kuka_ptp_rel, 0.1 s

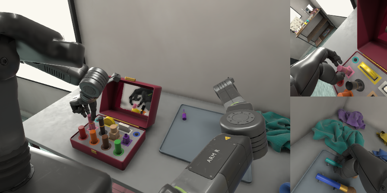R joints 110 30 -115 41 71 -80 112, 718 -454 25, 21 -1 -98, -5 -100 0, 1, tips 15 35 124, 16 57 125, 7 45 63, -10 43 56, -22 41 51. L joints 145 20 -121 116 103 -96 149, 445 146 116, 0 0 -100, -37 -93 0, 25, tips 15 -27 124, 24 -67 125, 6 -67 125, -10 -40 66, -22 -39 59. Torso joints 144. Base. Camera -7 -254 559, 80 29 -53, 34 -94 0

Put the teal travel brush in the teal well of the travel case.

R: GRIP(0.0)
L: PTP_REL {A1 -0.01, A2 -0.12, A3 -0.06, A4 -0.21, A5 0.08, A6 -0.11, A7 0.09}
L: GRIP(25.1)
